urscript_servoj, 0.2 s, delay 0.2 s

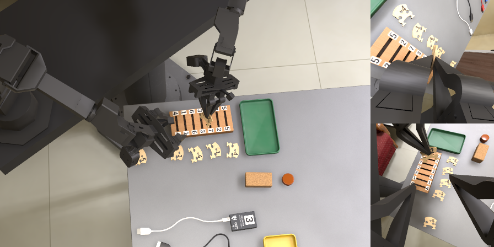R joints 26 11 108 49 46 85, 421 -169 163, 10 65 -75, 99 -3 10, 58. L joints 55 40 69 3 33 -132, 426 -64 116, 33 -52 -79, -18 -85 49, 2. Camera 847 -496 1688, -26 22 -94, 63 78 1
servoj([0.4578, 0.1999, 1.8788, 0.8542, 0.8038, 1.4918]) # right
rq_move(31) # right
servoj([0.9614, 0.6952, 1.2006, 0.0451, 0.5836, -2.3042]) # left
rq_move(246) # left

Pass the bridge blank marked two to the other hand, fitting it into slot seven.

servoj([0.4447, 0.1774, 1.8914, 0.8464, 0.8227, 1.4913]) # right
rq_move(33) # right
servoj([1.0201, 0.6753, 1.2271, -0.2296, 0.7384, -2.4400]) # left
rq_move(255) # left
